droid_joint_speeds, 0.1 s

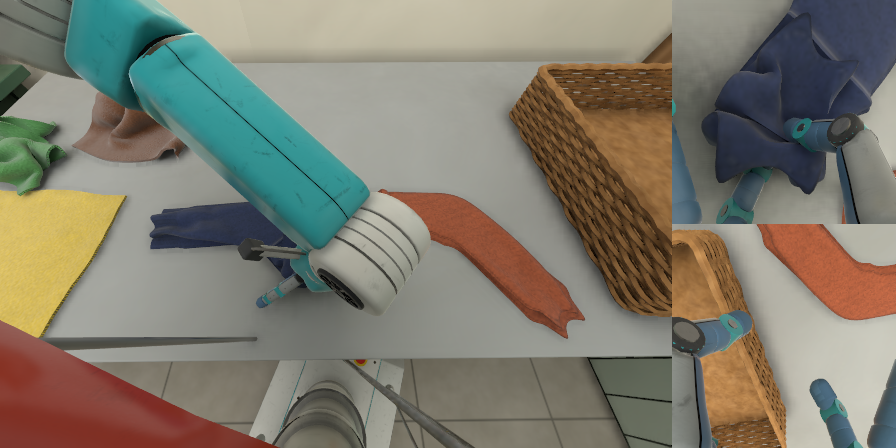R joints 65 60 -66 115 82 -87 16, 403 -237 259, 0 -1 -100, 62 78 0, 60, tips 0 -37 124, 96 0 109, 0 36 123, -92 0 112. L joints 52 12 -103 97 42 -97 -8, 257 109 16, 20 40 -90, 40 80 44, 3, tips 0 8 120, 94 0 111, 0 -8 120, -92 0 112. Torso joints 577. Base. Head 20 60. Camera 139 23 374, 47 17 -87, 34 -94 0

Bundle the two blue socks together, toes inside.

[0.01, -0.01, 0.00, -0.01, 0.00, -0.01, 0.01, 0.53, 0.000, 0.000, 0.000, 0.000, 0.000, 0.000, 0.000, 0.000, 0.000, 0.000, 0.000, 0.000, -0.01, -0.06, -0.05, -0.07, -0.04, -0.06, 0.04, 1.00, 0.000, 0.000, 0.000, -0.022, 0.000, 0.020, 0.000, 0.000, 0.000, 0.018, 0.000, 0.017, 0.000, 0.000, 0.000, 0.00, 0.00, 0.00]
